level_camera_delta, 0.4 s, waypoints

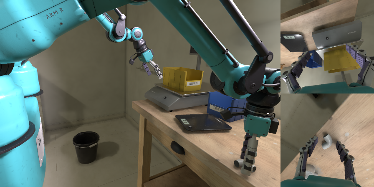R 338 323 412, 0 100 0, 51 0 86, 66. L 90 148 900, 47 86 21, -41 0 91, 116. Camera 347, 1 27 96, 100 -3 0

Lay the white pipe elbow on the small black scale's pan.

R500500500500500500441 L500500500500500500501
